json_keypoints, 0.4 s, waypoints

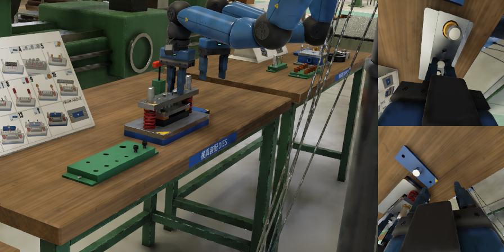R 387 -236 130, -1 0 -100, -77 -64 1, 65. L 475 -40 121, 0 0 -100, -96 30 0, 21. Base. Camera 204 1577 529, 13 -94 -30, -99 -16 7
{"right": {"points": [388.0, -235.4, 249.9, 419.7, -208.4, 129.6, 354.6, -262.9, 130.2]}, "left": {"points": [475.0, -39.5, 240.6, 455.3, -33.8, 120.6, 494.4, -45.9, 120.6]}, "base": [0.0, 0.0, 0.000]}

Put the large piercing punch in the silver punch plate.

{"right": {"points": [388.4, -235.4, 249.7, 420.1, -208.5, 129.5, 354.9, -262.9, 130.0]}, "left": {"points": [475.0, -39.4, 239.3, 450.7, -32.3, 119.3, 499.3, -47.4, 119.3]}}
